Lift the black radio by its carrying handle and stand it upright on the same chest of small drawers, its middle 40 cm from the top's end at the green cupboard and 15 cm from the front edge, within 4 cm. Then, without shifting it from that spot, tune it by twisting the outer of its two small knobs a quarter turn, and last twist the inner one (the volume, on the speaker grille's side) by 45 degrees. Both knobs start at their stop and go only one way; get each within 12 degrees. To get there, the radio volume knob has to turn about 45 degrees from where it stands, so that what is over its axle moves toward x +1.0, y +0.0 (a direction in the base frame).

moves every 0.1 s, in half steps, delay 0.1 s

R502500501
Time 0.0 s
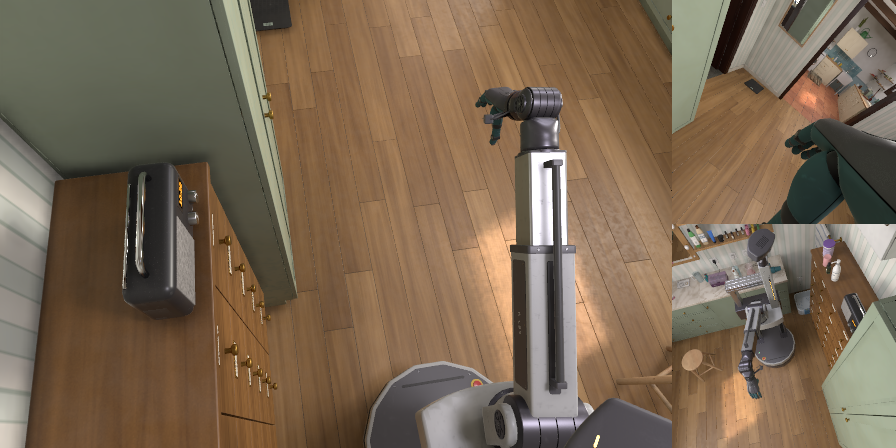C565 R598736435500600500486500599093t515490622i521603619m504605623r487605619l472601598e606696385

hold
Ri501500500r500493502l500498501
Ri502500500m501500500r500464501l501481507
Rm502500500r501442485l504457503
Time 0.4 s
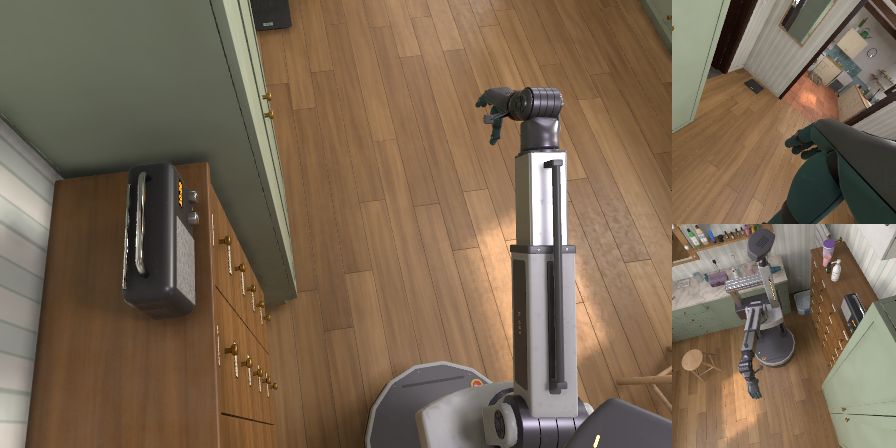C565 R598736435500600500486500599093t515490622i522603619m504605623r487602621l472600599e606696385

Rm502500500r503438464l509439482
Ri501500500r504460461l509451468
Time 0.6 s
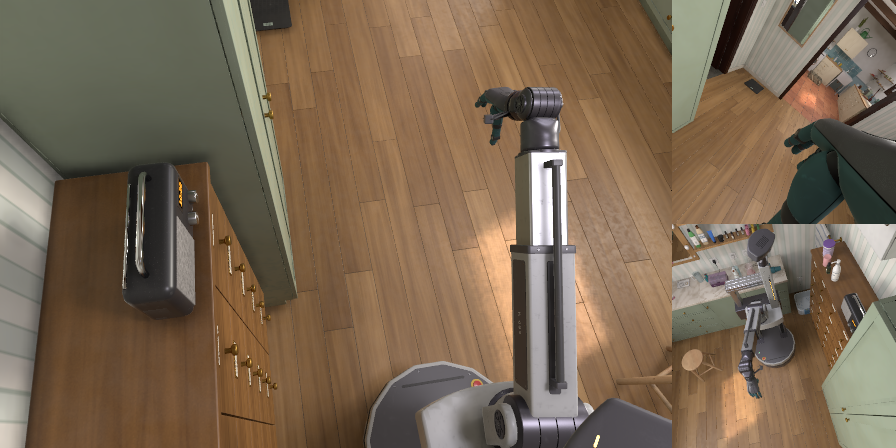C565 R598736435500600500486500599093t515490622i523603619m505605623r487559616l473572605e606696385

Rr503483471l507473470
Rr501497489l503492483
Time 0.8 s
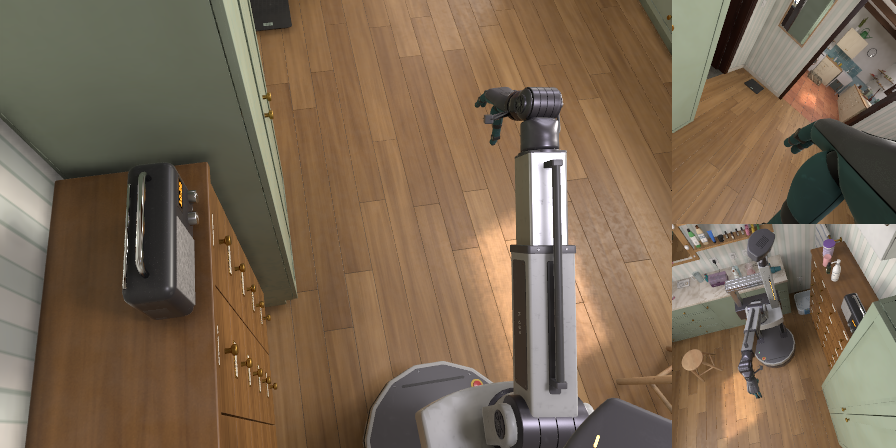C565 R598736435500600500486500599093t515490622i524603619m506605623r491534587l480536582e606696385

Rr500499495
R488494493502496501500t500504500i500497501m500496500r500499497l501499497
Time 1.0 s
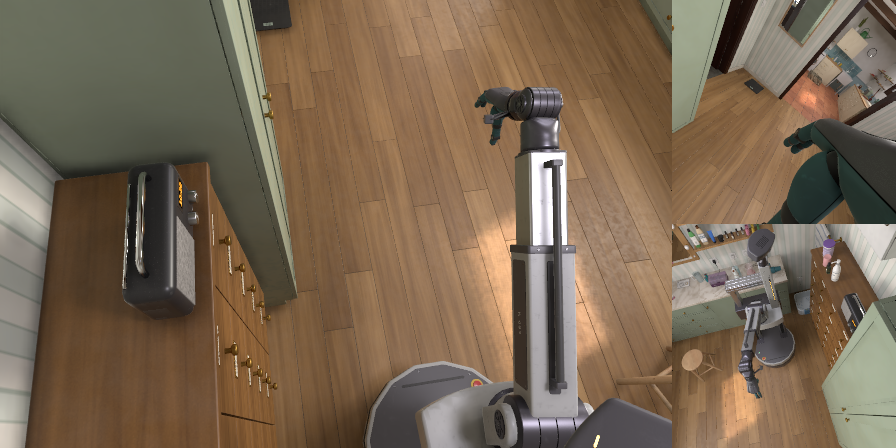C565 R598736435500600500486500599093t515490622i524603619m506605623r491532581l481533574e606696385

R464484481502490504500t500507500i500494502m500493500
R441474466504484505500t500510500i500491503m500490500l501500499
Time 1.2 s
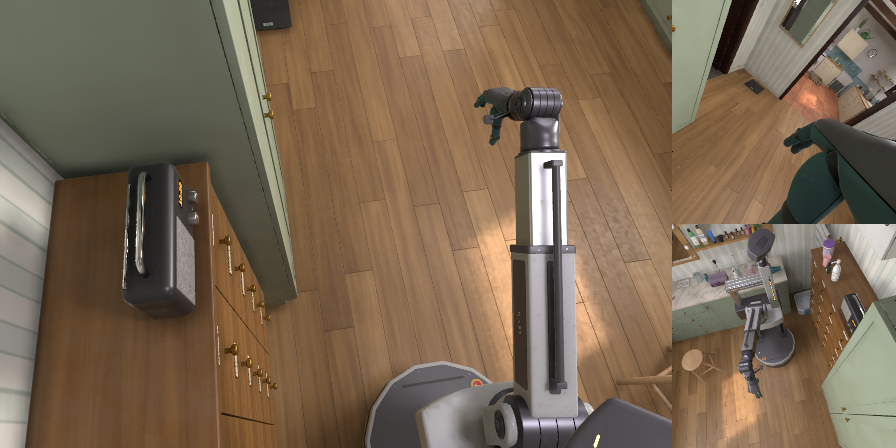C565 R597735434500600501485499599093t515491622i524603619m506604623r491532580l481532572e605696384

R420464453505478506500t500511500i500492502m500489500
R408458447507474508500t500511500i500491502m500489500
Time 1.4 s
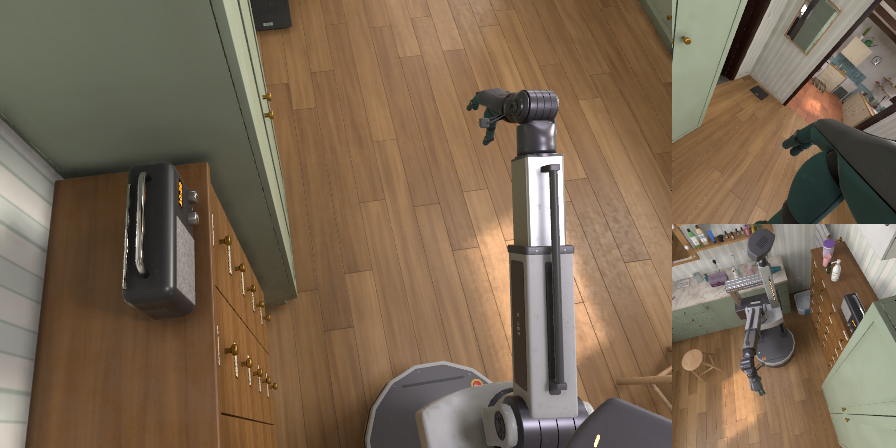C565 R591732431498600502479497598086t515497622i524598621m506599623r491531579l482532571e602694380

R400454444508474509500t500512500i500491501m500489500
R398454442507472510500t500510500i500490501m500489500
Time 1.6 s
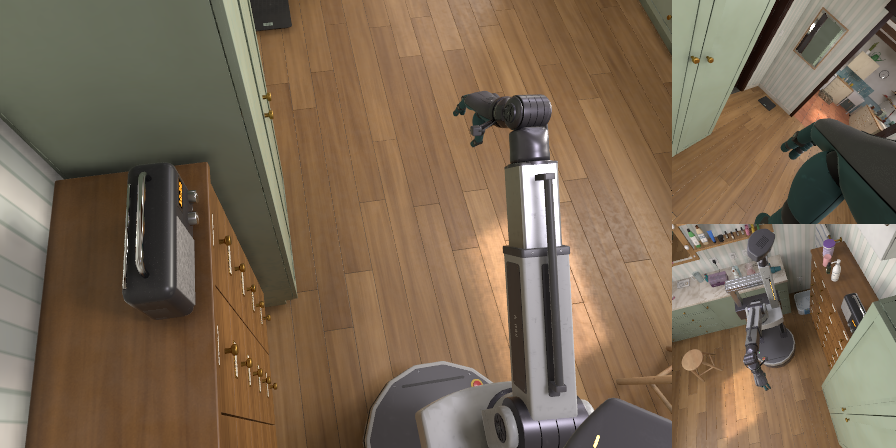C565 R580728424495600505470494595074t515503622i524593622m506592623r491531579l482532571e597691375

R398454442507472510500t500507500i500489500m500488500
R398454442507472510500t500506500i500489500m500488500
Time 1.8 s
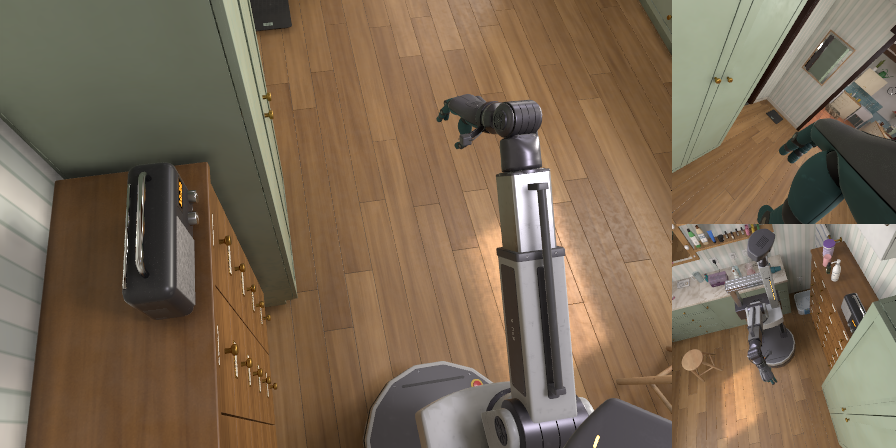C565 R565721416490599508458489590058t515511622i524585623m506583623r491531579l482532570e588687366

R397454441507470510500t500505500i500489500m500488500
R397454441507470510500t500505500i500490500m500495500
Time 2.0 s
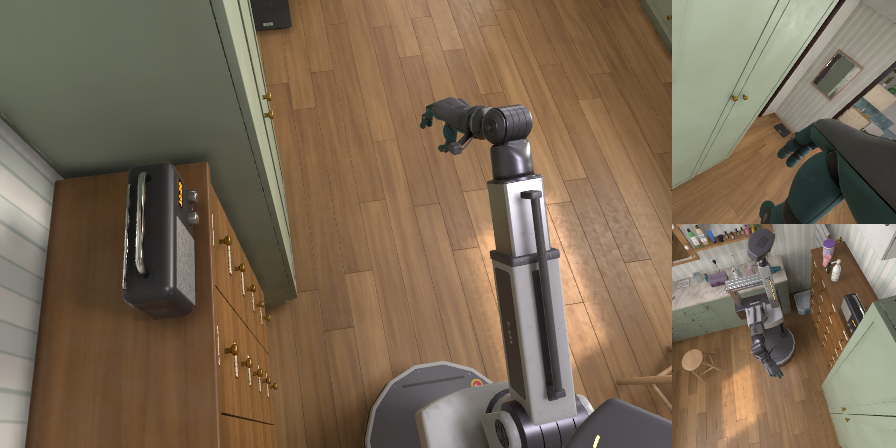C565 R554716409486599510449484585047t515515622i524578623m506575623r491531579l482532570e581684361

R398454442507472510500t500506500i500495500m500495500
R398454442507472510500t500507500i500496500
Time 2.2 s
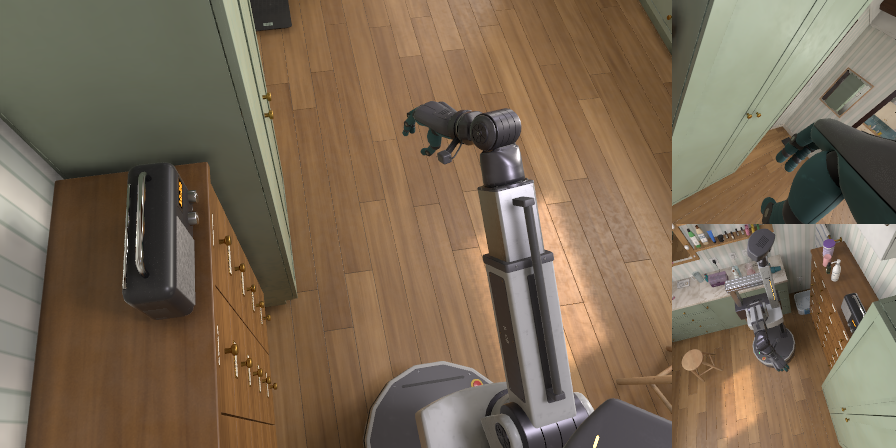C565 R542711403482598511440480578039t515518622i524572623m506571623r491531579l482532570e575681357

R398454442507470510500t500507500
R398454442507470510500t501508498i499493499m500494498r500500498l501500499
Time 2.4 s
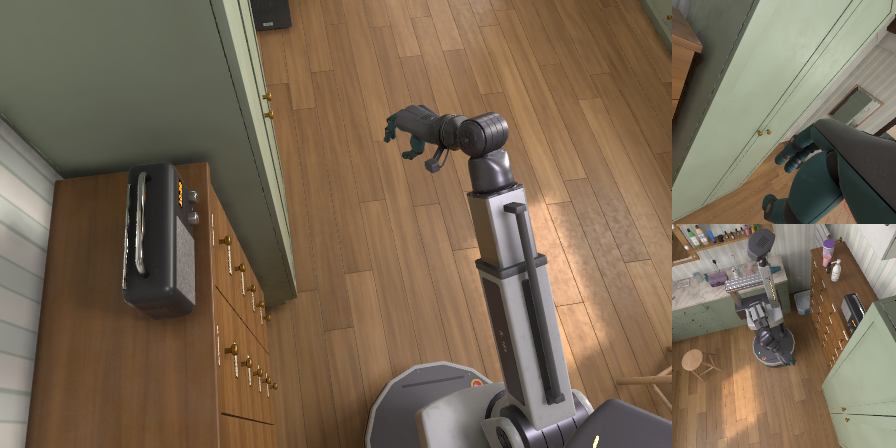C565 R530706396478597512433476570033t515522622i524570623m506569623r491531579l482532570e569679353

R397454444507472510500t500501500i500499500m501500500r500500499l501500500
R397454444506472512500t500502500i500499500m501500500
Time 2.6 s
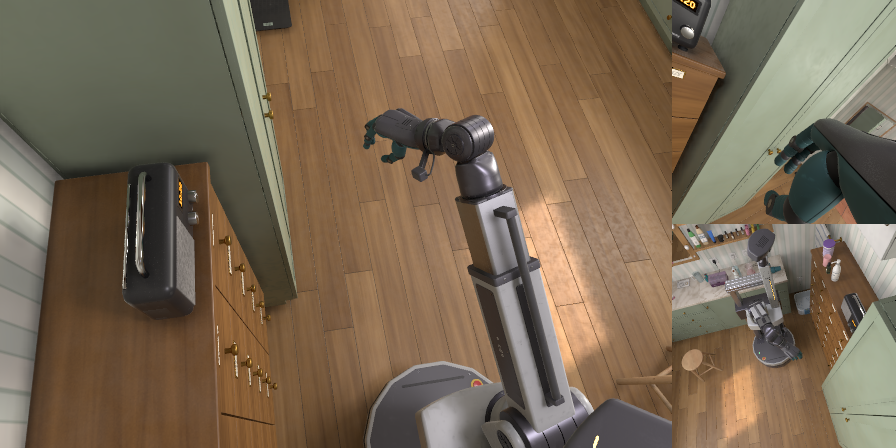C565 R519701389473596512427471562025t516526622i523567623m506567622r491531578l482532570e562676350

R397452444506470512500t499499501i500503501m500503501l500500501
R397452444507470510500i500502500
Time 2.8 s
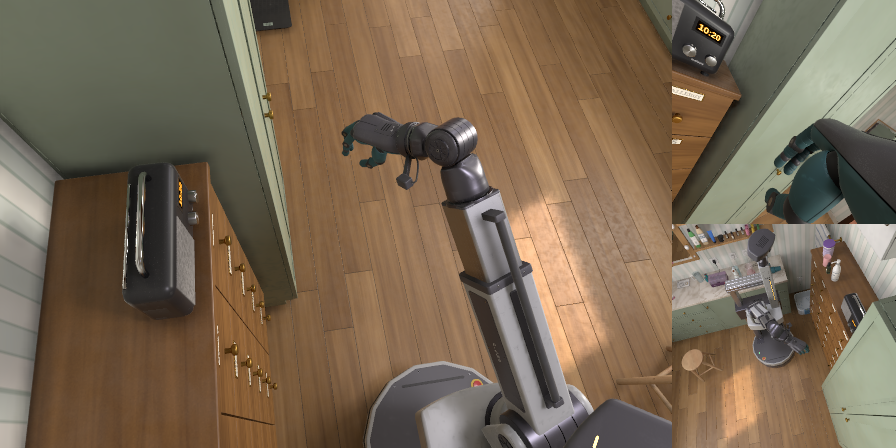C565 R510697384470595512423468555027t516526622i523567623m507568623r491531578l482532570e558674349

R399454445507472510500
R399454445507472510500
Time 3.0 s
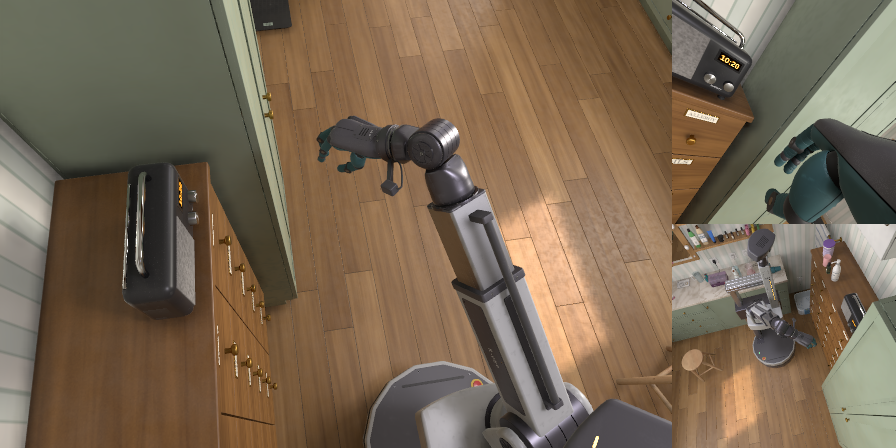C565 R498691377465593511418464545028t515526622i523569623m506569623r491531578l482532570e551671346

R400452444507470510500
R399452445507470510500
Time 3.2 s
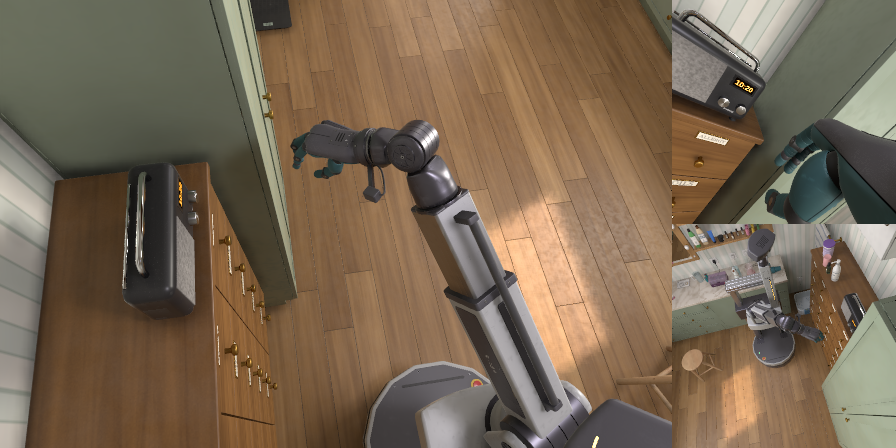C565 R486686371461592510415460535028t515526622i523569623m506569623r491531578l482532570e543668344

R397454444507472510500
R397454444507472510500
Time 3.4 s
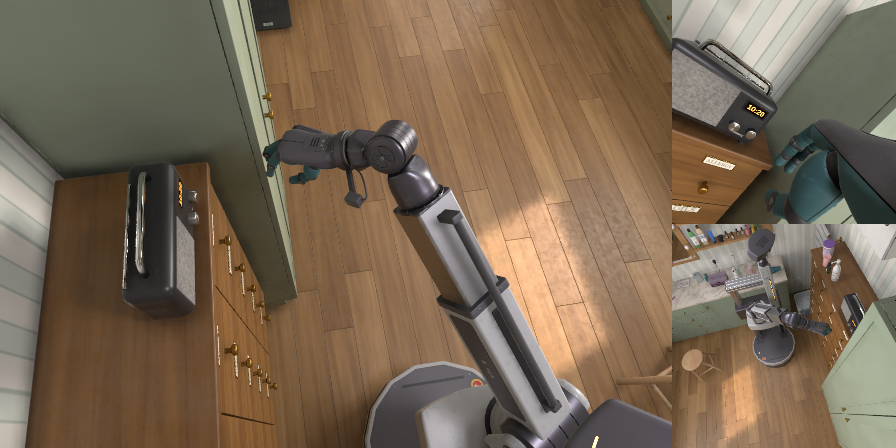C565 R475681364457590508413457524028t515526622i523569623m506569623r491531578l482532570e534664342

R397452444507470510500
R398452447506472512500
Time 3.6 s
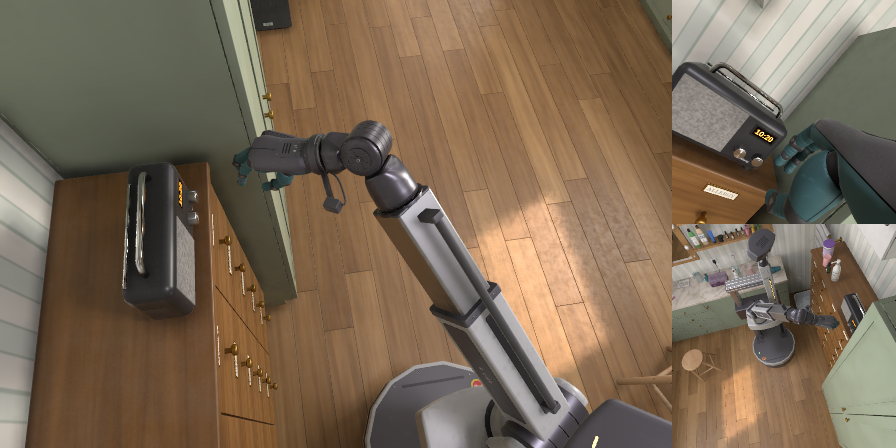C565 R460675356453588506412453510028t515526622i523569623m506569623r491531578l482532570e521659340

R398454447506472512500
R401456449507472510500
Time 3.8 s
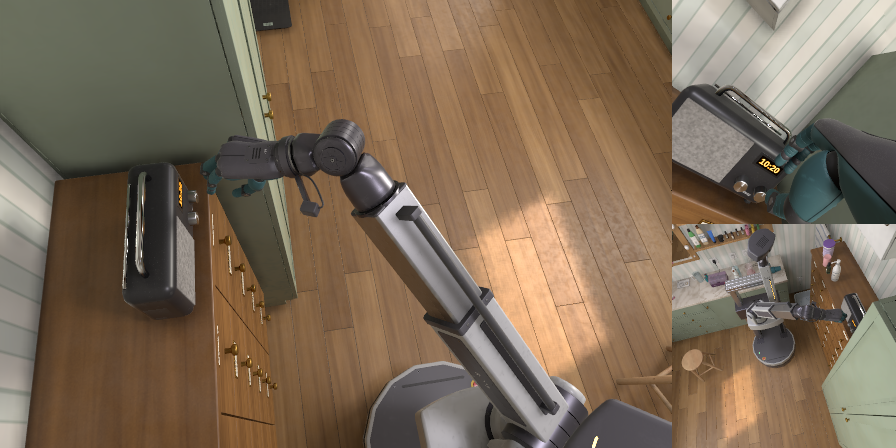C565 R448669349449586503414449500028t515526622i523569623m506569623r491531578l482532570e511655339

R408458452506474509500
R424464461504480508500
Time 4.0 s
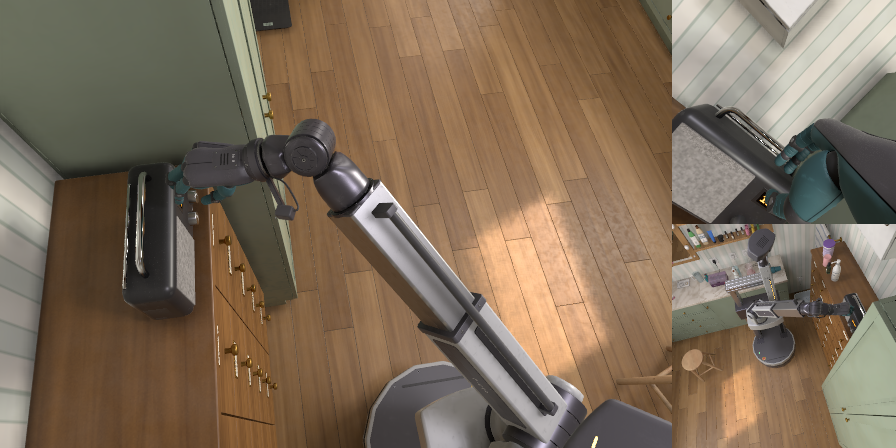C565 R437664343447585500416447489028t515526622i523569623m506569623r491531578l482532570e501651338

R445474474502484507500
R468484486502490504500
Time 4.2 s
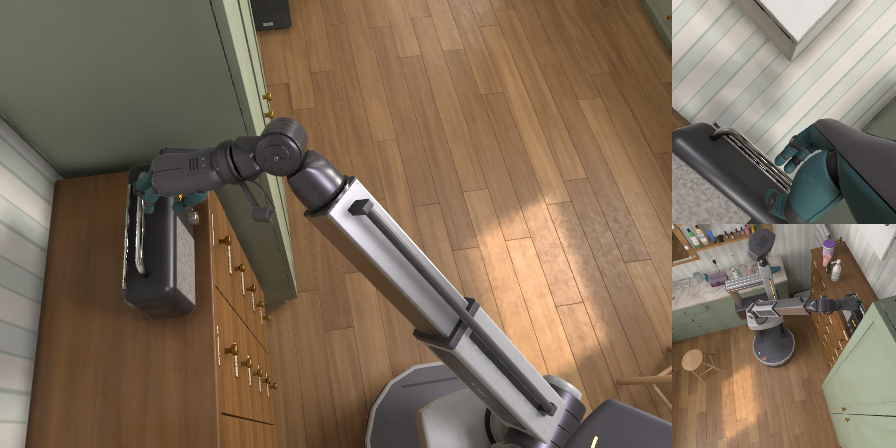C565 R429661338445583498418445482028t515526622i523569623m506569623r491531578l482532570e495649337

hold
R500498503
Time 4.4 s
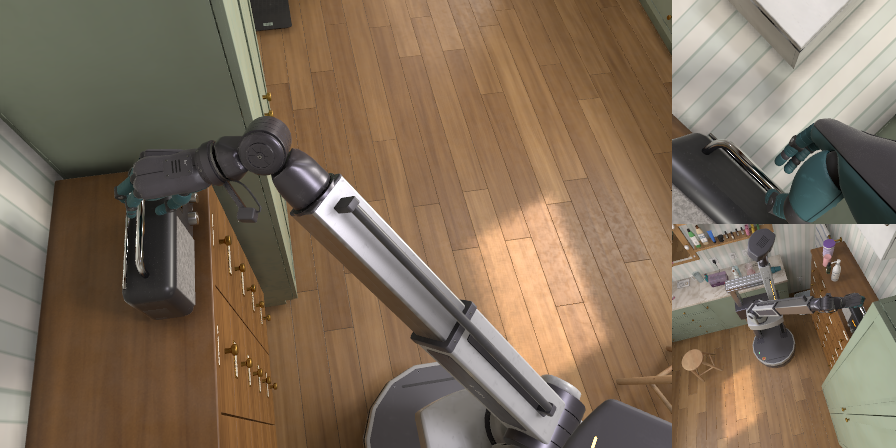C565 R426660337444583497419445479028t515526622i523569623m506569623r491531578l482532570e493649337

hold
hold
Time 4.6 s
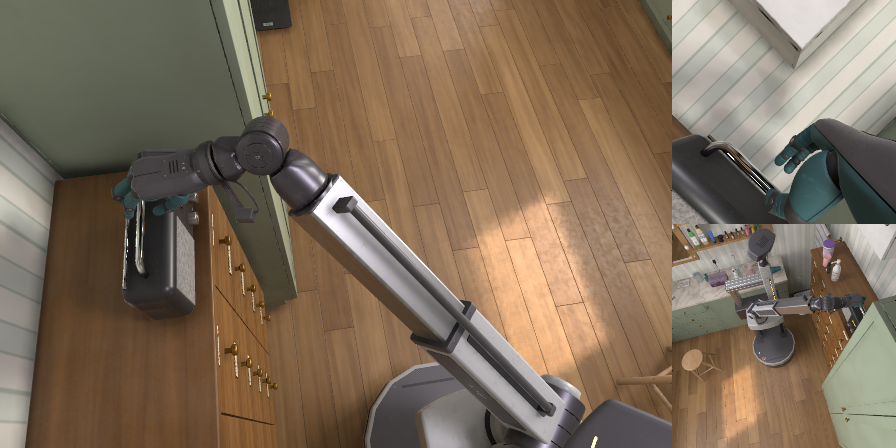C565 R426660337444583497419445479028t515526622i523569623m506569623r491531578l482532570e493649337

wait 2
R505498506
R506498509
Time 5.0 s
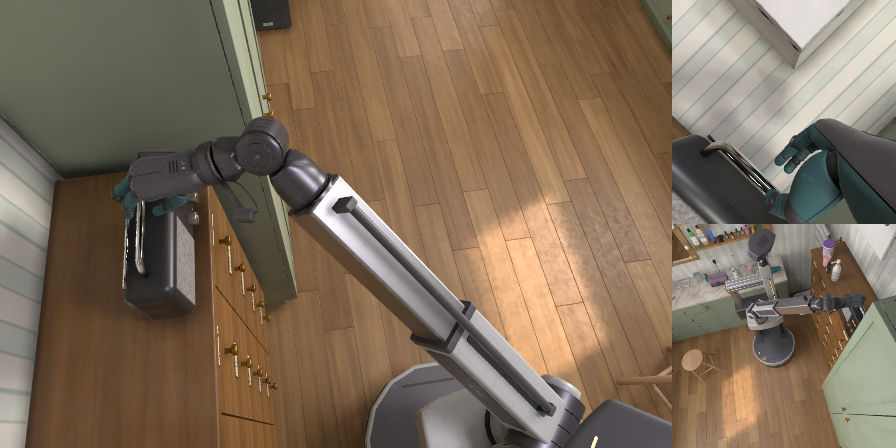C565 R426660337444583497419445480028t515526622i523569623m506569623r491531578l482532570e493649337

hold
hold
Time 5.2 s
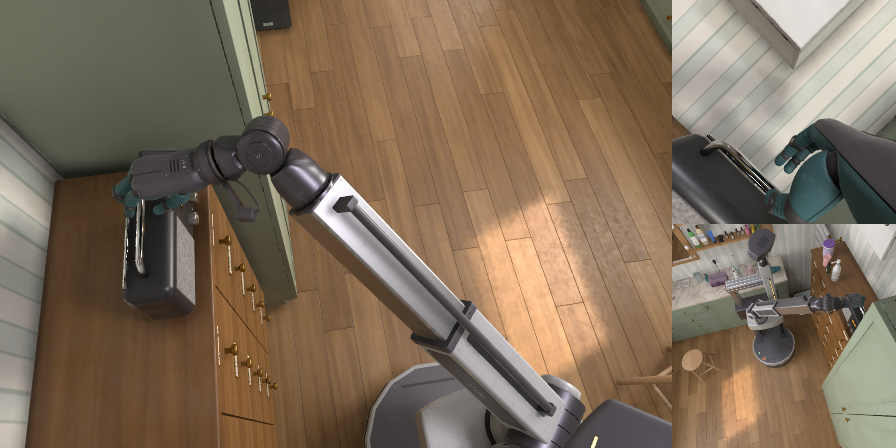C565 R427660337444583497419445480028t515526622i523569623m506569623r491531578l482532570e494649337

hold
R493514500
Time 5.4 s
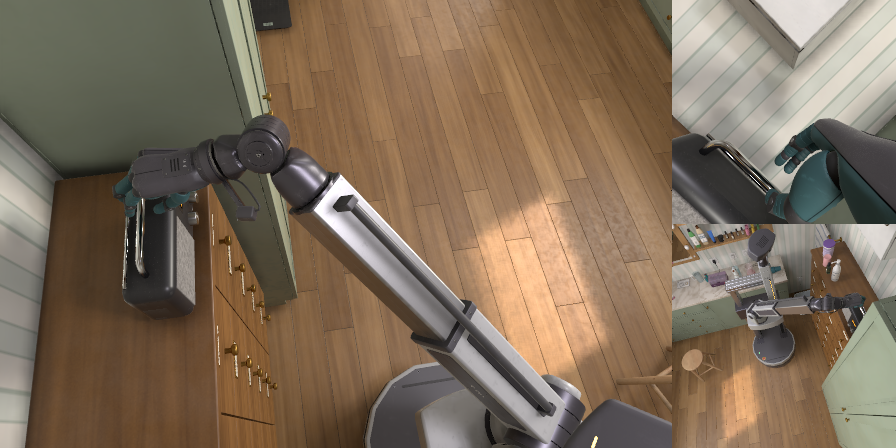C565 R427660337444583497419445480028t515526622i523569623m506569623r491531578l482532570e494649337

R484530498
R478536499
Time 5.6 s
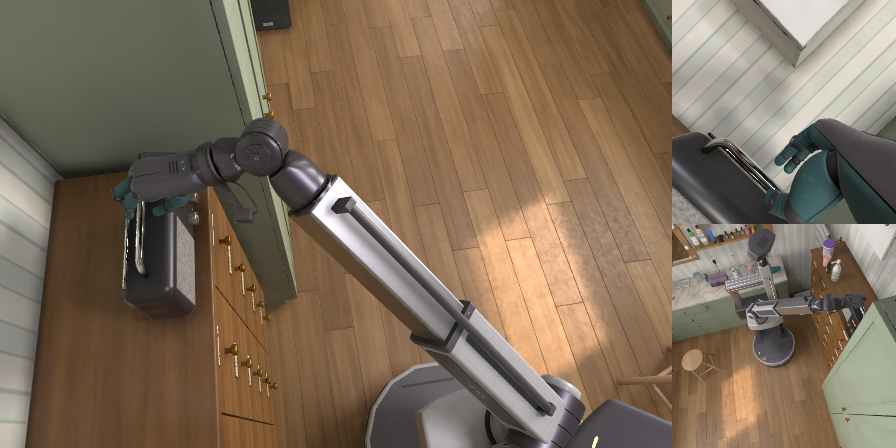C565 R425663337444583497419445480028t515526622i523569623m506569623r491531578l482532570e492652337

R483532500500502503500
R492516501
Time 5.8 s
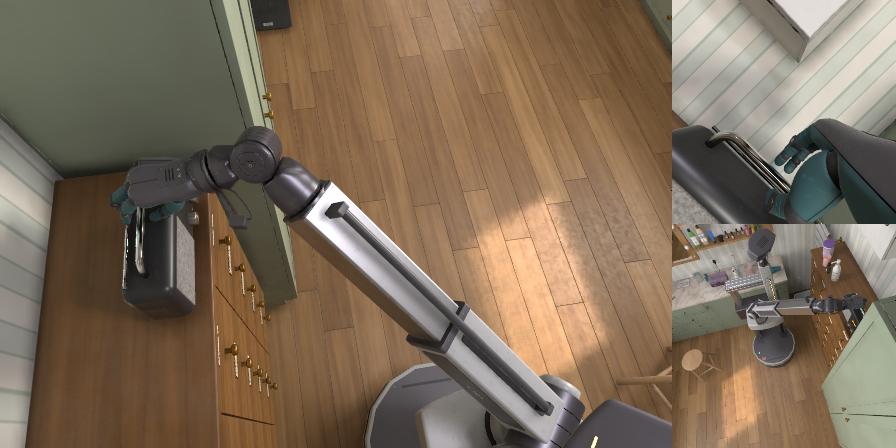C565 R422667336443582497420444480028t515526622i523569623m506569623r491531578l482532570e490655336

R499504502500500500500
hold
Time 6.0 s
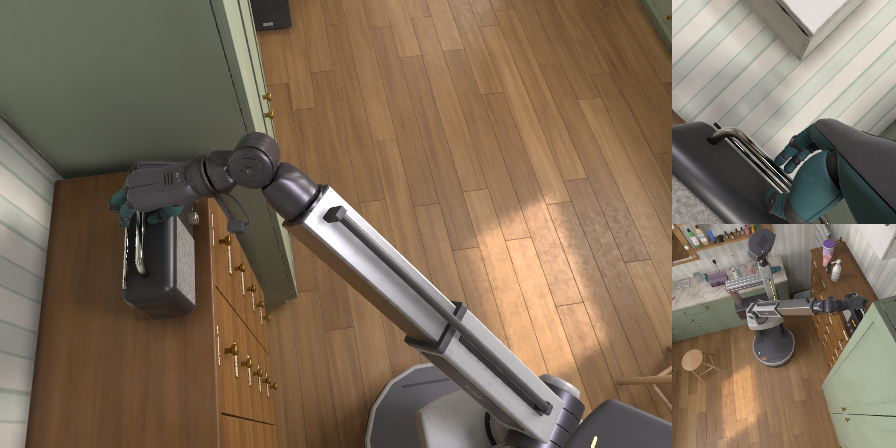C565 R422667336443582497420444480028t515526622i523569623m506569623r491531578l482532570e490656336

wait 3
Rt500504500i500498500m500496500
Rt500506500i500496500m500495500
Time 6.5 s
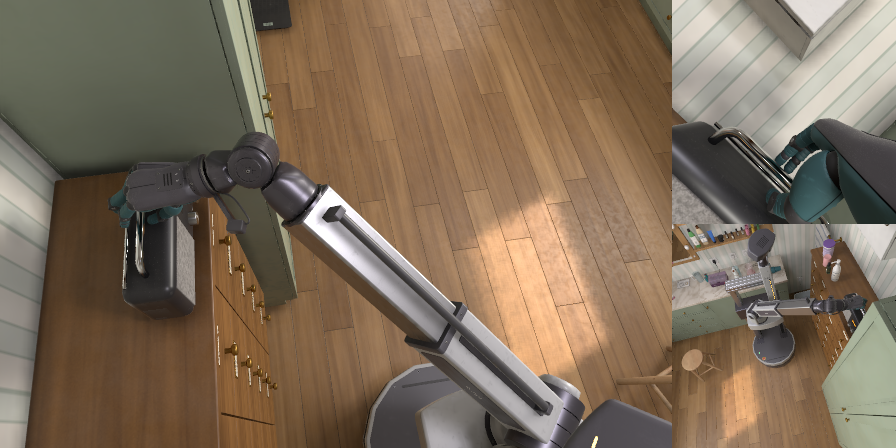C565 R422667336444583497419444480027t515527622i523569623m506568623r491531578l482532570e490656336

Rm500495500
Rt500505500i500496500m500495500
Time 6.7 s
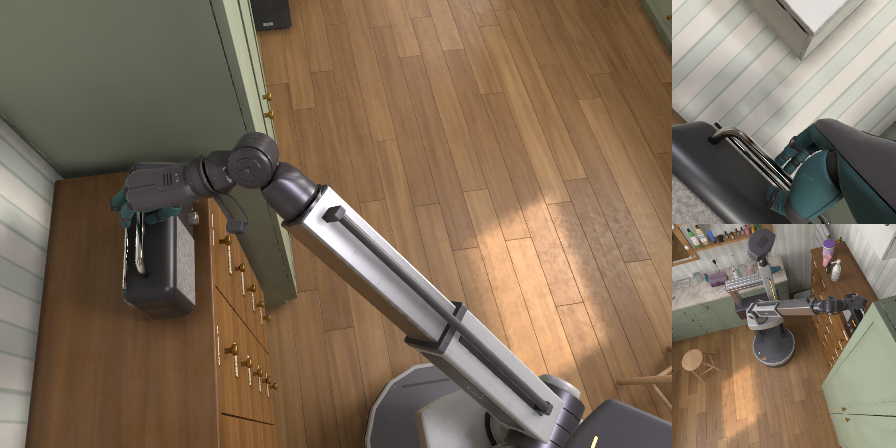C565 R422667336444583497419444480021t515530622i523567623m506565623r491531578l482532570e490656336

Rt500505500i500496500m500495500
Ri500496500m500495500
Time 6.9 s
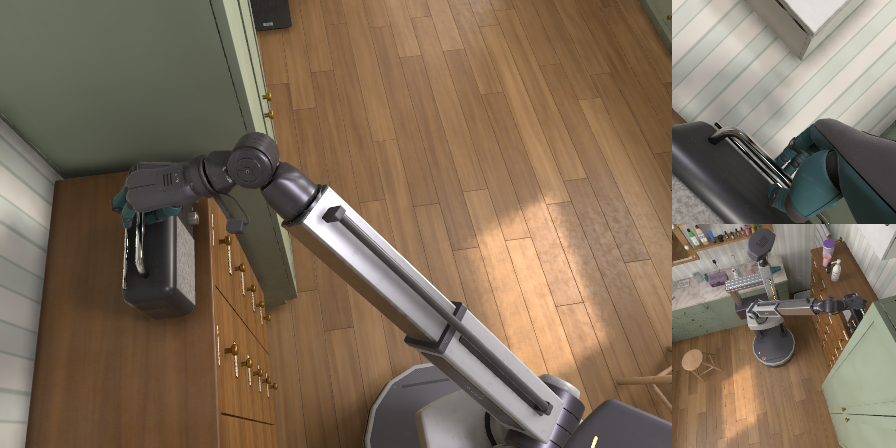C565 R422667336444582497419444480016t515533622i523565623m506562623r491531578l482532570e490656336

Rt500504500i500496500m500495500
Rt500504500i500496499m500495500
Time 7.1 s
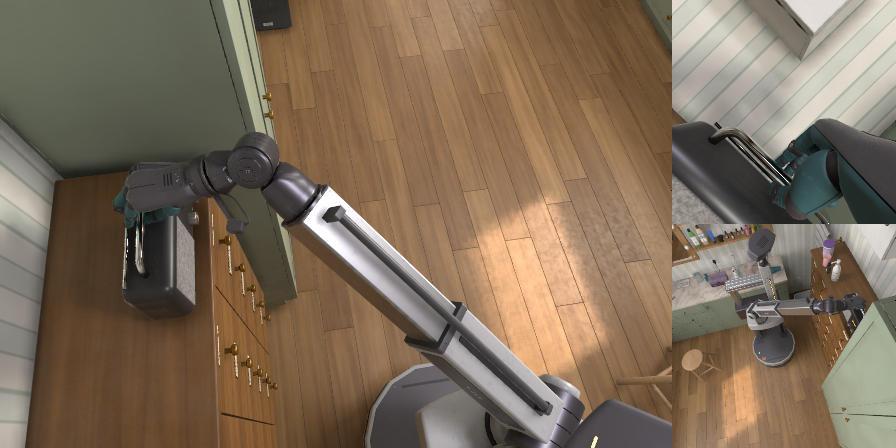C565 R422667336444582497419444480010t515536622i523562623m506559623r491531578l482532570e490656336

Rt500504500i500495499m500495500
Rt500505500m500494500
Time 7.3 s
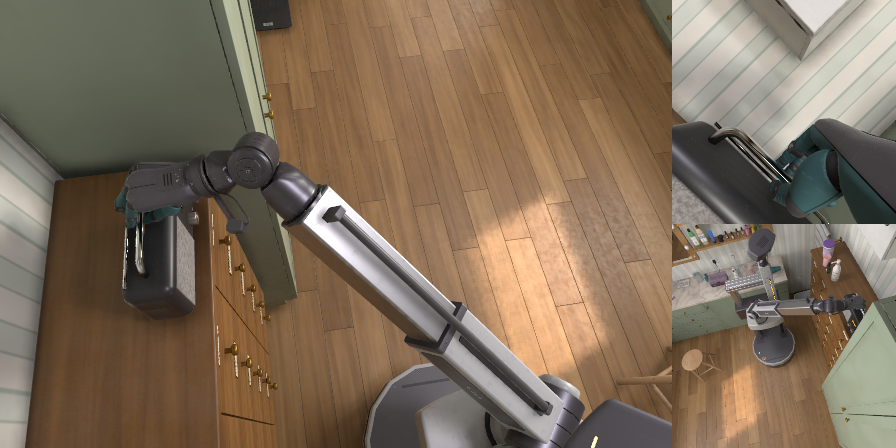C565 R422667336444582497419444480004t515538622i523559622m506555623r491531578l482532570e490656336

Rt500500499i501500500
Rt501508497i499500500m500496498
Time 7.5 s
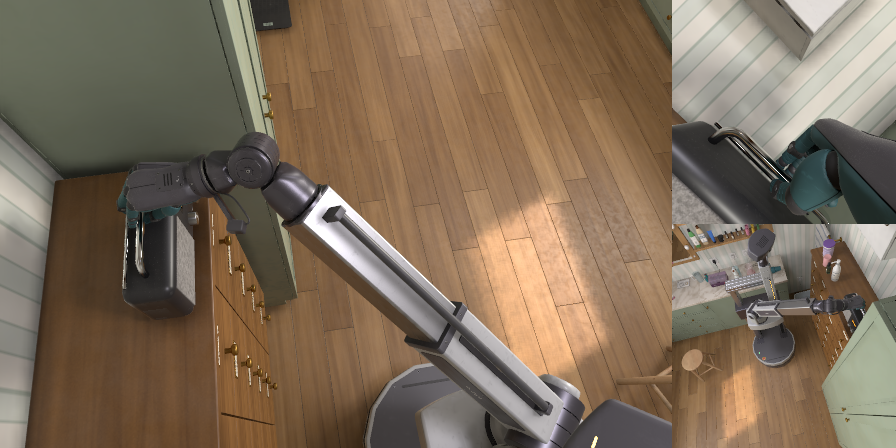C565 R422667336444582497419444480002t515538623i524558622m506553623r491531578l482532570e490656336

Rt503524488i498491497m499489493r500499496l501500497
Rt506536478i497483494m498483488l502499496
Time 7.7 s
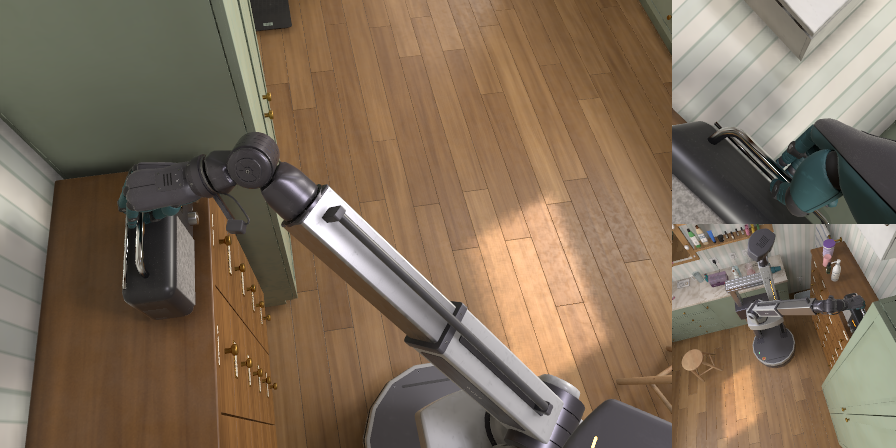C565 R422668336444583497419444480000t515540622i523557622m506552623r491531578l482532570e490656336

R503492502t506538475i497482493m498481488r500499496
R503482500r500499496l502500496
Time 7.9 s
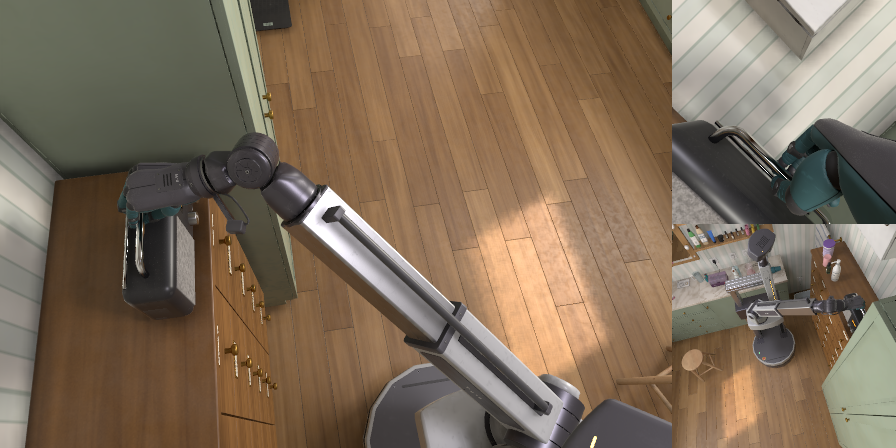C565 R421668336444583497419444480000t516542621i524555621m506551621r491531575l482531567e489656336

R505474496r500499496l502500496
R505468494t506537475r500499496
